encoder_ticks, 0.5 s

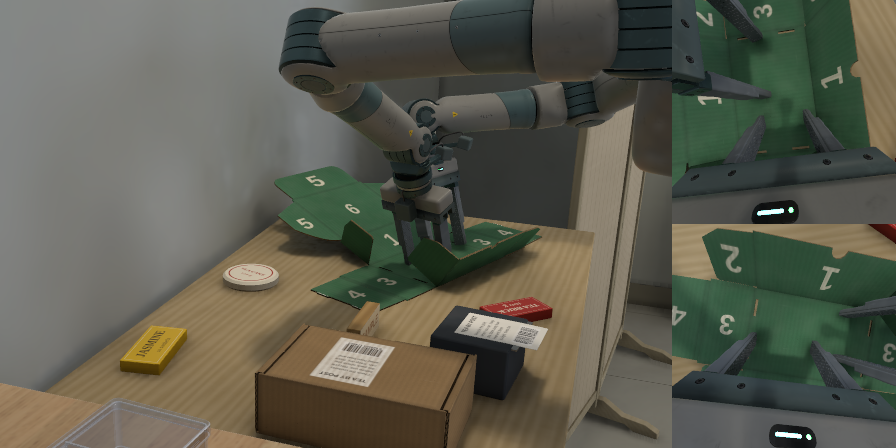R joints 59 26 -75 81 -104 97 -128, 566 -150 18, -30 0 -95, -1 100 0, 100. L joints 84 16 -121 98 -100 39 -4, 534 -43 18, 0 -34 -94, -100 0 0, 70. Torso joints 766. Base. Camera -302 1220 573, 61 -73 -31, -76 -65 3
2720,2343,1192,2975,870,3149,596,100,3003,2227,676,3162,908,2496,2001,70,766,0,0,2048

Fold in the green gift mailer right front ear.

2765,2379,1209,3020,917,3200,607,100,2995,2224,673,3155,900,2492,2003,70,764,0,0,2048
